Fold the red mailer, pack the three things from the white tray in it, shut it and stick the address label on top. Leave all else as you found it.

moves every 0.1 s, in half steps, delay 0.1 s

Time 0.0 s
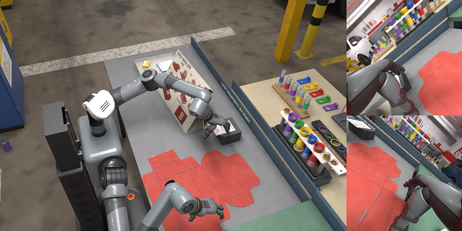C546 R528804405500600501595499533096t517487622i529606624m506607625r482607621e445818371 L549796506500600500405500467096t517513622i529394623m506393625r482393621e466759565

hold
R500498500 L500498500
R500492500e500492500 L500492500e500492500
R500482500e500484500 L500482500e500484500
R498474501e500476500 L498474501e500476500
R498470501e498468501 L498470501e500468500
R500462500e498462501 L500462500e500460500
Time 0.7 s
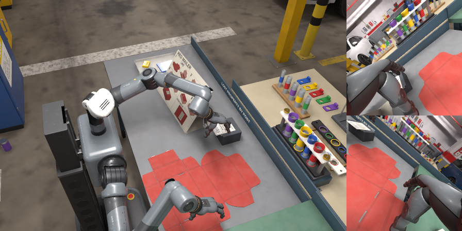C546 R528799405500600501595499533096t517487622i529606624m506607625r482607621e445813371 L548792506500600500405500467096t517513622i529394623m506393625r482393621e466754565

R500456500e500456500 L500456500e500456500
R500450500e503452498 L500450500e499454498
R500450500e503454498 L498450501e499456498
R500452500e504456500 L500452500e499458498
R500456500e503460501 L500456500e500460500
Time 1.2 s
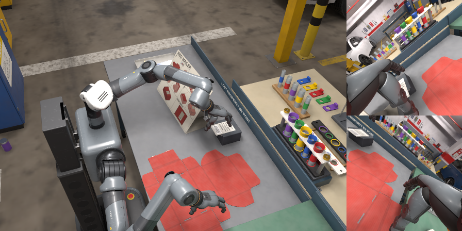C546 R528787405501600501595499533096t517487622i529606624m506607625r482607621e446801371 L548779506500600500405500467096t517513622i529394623m506393625r482393621e466741565

R500458500e500460500 L500458500e500458500
R498462501e497462499 L500464500e501460502
R498460501e497460499 L500460500e500458500
R500462500e498460501 L498462501e500460500
R500458500e500458500 L498458501e500458500
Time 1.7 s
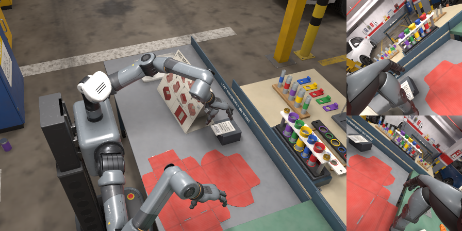C546 R528775405501600501595499533096t517487622i529606624m506607625r482607621e446790371 L549768506500600500405500467096t517513622i529394623m506393625r482393621e466730565

R500460500e500460500 L500460500e500460500
R500458500e500460500 L500458500e500460500
R500458500e500460500 L500458500e500460500
R498460501e500460500 L500460500e500460500
R498462501e498460501 L500462500e500460500
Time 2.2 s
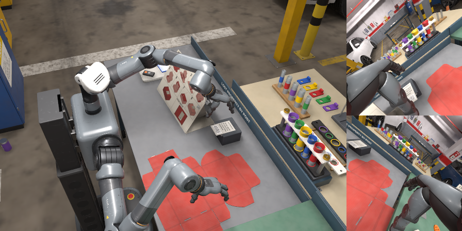C546 R528764405501600501595499533096t517487622i529606624m506607625r482607621e446779371 L549756506500600500405500467096t517513622i529394623m506393625r482393621e466719565

R500458500e500458500 L500458500e500458500
R500458500e500458500 L498460501e500460500
R500460500e500460500 L498460501e500460500
R500460500e500460500 L500460500e500460500
R500460500e500460500 L500460500e500460500
